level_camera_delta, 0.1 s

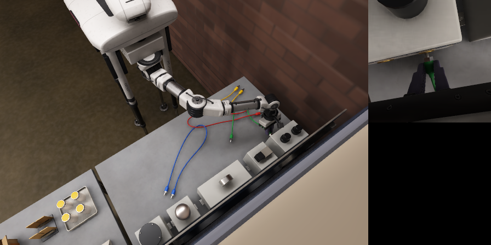R 423 1119 510, 18 94 -28, -83 0 -56, 17. Base. Camera 1177, -4 89 46, 100 5 0

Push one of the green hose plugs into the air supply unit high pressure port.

R502500496499500499483 B500500500
